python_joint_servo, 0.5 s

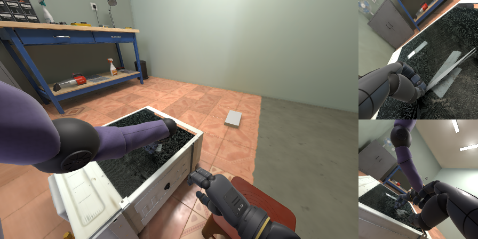R joints 37 19 -69 87 -13 8 35, 444 91 458, 24 66 -71, 31 64 70, 23, tips 16 21 106, 26 59 106, 7 59 106. L joints 44 7 -12 50 -24 -85 117, 561 373 325, -1 1 -100, 24 -97 -1, 0, tips 17 -36 105, 26 -42 106, 7 -42 106. Torso joints 65. Camera 285 46 780, 71 43 -56, 52 -85 0
right.servo_j([0.643, 0.335, -1.197, 1.515, -0.225, 0.142, 0.613])
right.gripper.move(0.023)
right.move_thumb(0.016, 0.021, 0.106)
right.move_index(0.026, 0.059, 0.106)
right.move_middle(0.007, 0.059, 0.106)
left.servo_j([0.768, 0.127, -0.214, 0.874, -0.412, -1.480, 2.045])
left.gripper.move(0.000)
left.move_thumb(0.017, -0.036, 0.105)
left.move_index(0.026, -0.042, 0.106)
left.move_middle(0.007, -0.042, 0.106)
torso.move(0.065)

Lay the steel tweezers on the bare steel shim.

right.servo_j([0.643, 0.335, -1.196, 1.514, -0.225, 0.143, 0.613])
right.move_middle(0.007, 0.060, 0.106)
left.servo_j([0.783, 0.125, -0.215, 0.833, -0.413, -1.453, 2.053])
left.move_thumb(0.020, -0.059, 0.094)
left.move_index(0.026, -0.025, 0.095)
left.move_middle(0.007, -0.033, 0.101)
